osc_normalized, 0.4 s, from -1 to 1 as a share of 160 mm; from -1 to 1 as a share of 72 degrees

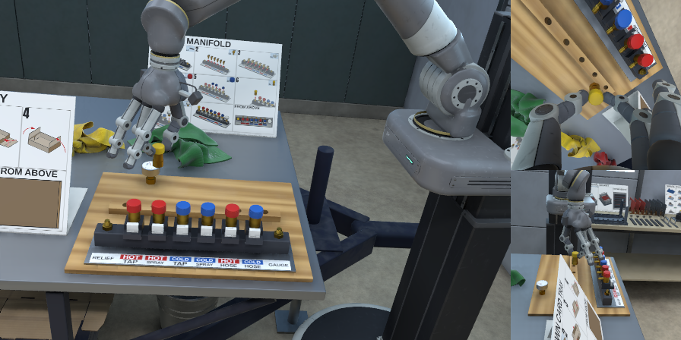R 707 -8 190, 6 4 -100, 74 67 7, 22, tips 0 -24 176, 30 104 173, 0 21 178, -30 99 175. Camera 699 988 707, -18 -85 -49, -98 15 10

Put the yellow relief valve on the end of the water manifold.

[0.151, 0.342, 0.010, -0.008, -0.002, 0.605, 0.91, 0.000, 0.000, 0.000, 0.000, -0.004, 0.000, 0.000, 0.000, 0.000, 0.000, -0.021, 0.006]
